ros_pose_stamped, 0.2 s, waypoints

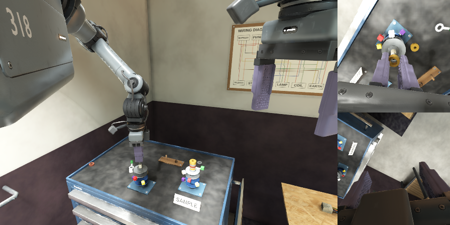R 387 -64 455, 0 0 -100, 0 -100 0, 94. L 216 382 143, 0 0 -100, 25 97 0, 20. Base. Camera 149 -244 542, 28 90 -33, 95 -31 -3
right_pose: {position: {x: 0.3865, y: -0.0644, z: 0.4549}, orientation: {x: 1.000, y: 0.000, z: 0.000, w: 0.000}}
right_gripper: {position: 0.0940}
left_pose: {position: {x: 0.2159, y: 0.3822, z: 0.1431}, orientation: {x: 0.128, y: 0.992, z: 0.001, w: 0.001}}
left_gripper: {position: 0.0205}
base: {forward: 0.0000, left: 0.0000, turn_left: 0.000}

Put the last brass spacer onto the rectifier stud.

right_pose: {position: {x: 0.3866, y: -0.0645, z: 0.4541}, orientation: {x: 1.000, y: 0.000, z: 0.000, w: 0.000}}
left_pose: {position: {x: 0.2115, y: 0.3815, z: 0.1291}, orientation: {x: 0.121, y: 0.989, z: -0.013, w: 0.080}}
left_gripper: {position: 0.0003}
base: {forward: -0.0002, left: -0.0001, turn_left: -0.001}
